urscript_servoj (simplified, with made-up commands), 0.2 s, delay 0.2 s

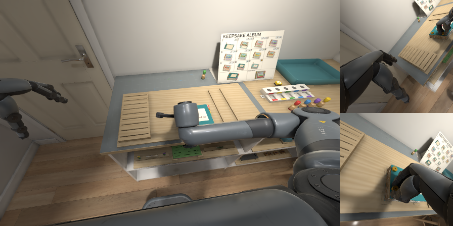R joints 46 58 -73 138 23 -98 109, 453 -112 74, 0 2 -100, 92 -39 -1, 14, tips 17 30 123, 25 60 125, 6 60 124, -14 43 56. L joints 67 146 -64 136 -48 46 164, 372 294 307, 0 1 -100, -94 34 0, 96, tips 17 13 122, 29 -106 123, 6 -107 125, -18 -107 121. Torso joints 675. Base. Head -8 52. Camera 125 -10 573, 61 -9 -79, -14 -99 0
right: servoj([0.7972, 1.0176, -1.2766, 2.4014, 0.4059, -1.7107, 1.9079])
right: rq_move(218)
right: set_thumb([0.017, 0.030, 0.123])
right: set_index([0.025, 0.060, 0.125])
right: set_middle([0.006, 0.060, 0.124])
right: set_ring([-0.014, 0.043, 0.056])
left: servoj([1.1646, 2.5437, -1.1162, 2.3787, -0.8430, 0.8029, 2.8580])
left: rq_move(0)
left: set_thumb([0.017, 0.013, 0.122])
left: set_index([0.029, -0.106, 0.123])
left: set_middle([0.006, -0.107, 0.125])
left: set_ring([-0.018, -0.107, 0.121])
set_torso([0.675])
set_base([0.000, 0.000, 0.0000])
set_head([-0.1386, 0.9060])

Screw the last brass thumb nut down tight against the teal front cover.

right: servoj([0.7968, 0.9828, -1.2724, 2.3824, 0.4142, -1.7728, 1.9539])
right: rq_move(254)
right: set_thumb([0.018, 0.033, 0.123])
right: set_index([0.025, 0.059, 0.124])
right: set_middle([0.006, 0.059, 0.124])
right: set_ring([-0.013, 0.042, 0.056])
left: servoj([1.1634, 2.5415, -1.1151, 2.3777, -0.8433, 0.8028, 2.8592])
set_base([0.000, 0.000, 0.0001])
